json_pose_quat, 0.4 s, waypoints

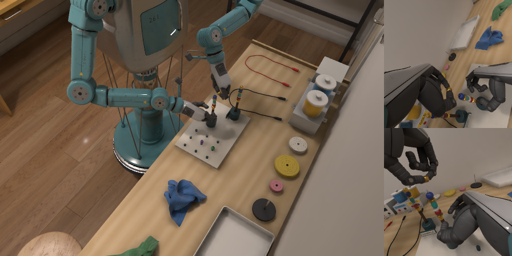R 438 -45 109, 19 84 -50, 98 -22 0, 14, tips 18 26 107, 17 68 108, 6 43 74. L 456 -30 207, 4 10 -99, -95 32 0, 2, tips 18 -34 106, 19 -57 108, 7 -44 63. Base. Camera 891 -759 1133, -36 47 -81, 75 66 5
{"right": {"position": [0.438, -0.045, 0.109], "rotation": [0.312, -0.676, -0.543, -0.389], "gripper": 0.014, "thumb": [0.018, 0.026, 0.107], "index": [0.017, 0.068, 0.108], "middle": [0.006, 0.043, 0.074]}, "left": {"position": [0.456, -0.030, 0.207], "rotation": [0.043, -0.581, 0.812, 0.028], "gripper": 0.002, "thumb": [0.018, -0.034, 0.106], "index": [0.019, -0.057, 0.108], "middle": [0.007, -0.044, 0.063]}, "base": [0.000, 0.000, 0.000]}

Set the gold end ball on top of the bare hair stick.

{"right": {"thumb": [0.018, 0.026, 0.106], "index": [0.017, 0.067, 0.108], "middle": [0.006, 0.044, 0.073]}, "left": {"position": [0.442, -0.027, 0.210], "rotation": [0.042, -0.631, 0.774, 0.033], "gripper": 0.000, "thumb": [0.018, -0.039, 0.104], "index": [0.020, -0.052, 0.105], "middle": [0.007, -0.045, 0.063]}}
